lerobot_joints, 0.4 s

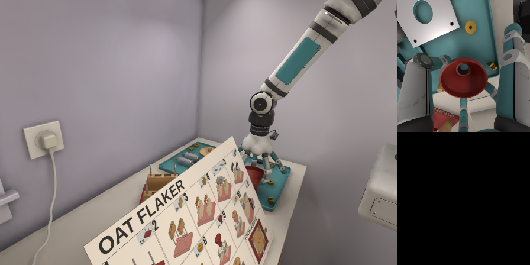R joints -12 23 126 1 31 -106, 470 91 861, 0 0 -100, -46 89 0, 91, tips 0 -53 147, 104 -34 137, 31 44 147, -32 44 147, -105 -34 136. Torso joints 661. Base. Camera 166 722 1259, 62 -70 -36, -73 -68 4
{"j1.pos": -12.2, "j2.pos": 22.9, "j3.pos": 125.6, "j4.pos": 0.6, "j5.pos": 31.4, "j6.pos": -105.6, "grip.pos": 58, "thumb_x.pos": 0.0, "thumb_y.pos": -53.4, "thumb_z.pos": 146.6, "index_x.pos": 104.4, "index_y.pos": -34.1, "index_z.pos": 136.6, "middle_x.pos": 31.5, "middle_y.pos": 43.7, "middle_z.pos": 146.6, "ring_x.pos": -31.9, "ring_y.pos": 43.5, "ring_z.pos": 146.7, "little_x.pos": -104.8, "little_y.pos": -34.4, "little_z.pos": 136.1, "t1.pos": 660.8, "forward.pos": 0.0, "left.pos": 0.0, "turn_left.pos": 0.0}

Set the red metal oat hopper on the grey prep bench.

{"j1.pos": -12.2, "j2.pos": 18.1, "j3.pos": 125.5, "j4.pos": 0.5, "j5.pos": 36.3, "j6.pos": -105.7, "grip.pos": 48, "thumb_x.pos": 0.0, "thumb_y.pos": -43.3, "thumb_z.pos": 145.5, "index_x.pos": 99.2, "index_y.pos": -32.3, "index_z.pos": 140.8, "middle_x.pos": 25.8, "middle_y.pos": 35.7, "middle_z.pos": 145.6, "ring_x.pos": -26.9, "ring_y.pos": 35.7, "ring_z.pos": 145.8, "little_x.pos": -96.7, "little_y.pos": -31.5, "little_z.pos": 141.3, "t1.pos": 661.0, "forward.pos": 0.1, "left.pos": 0.0, "turn_left.pos": 0.0}
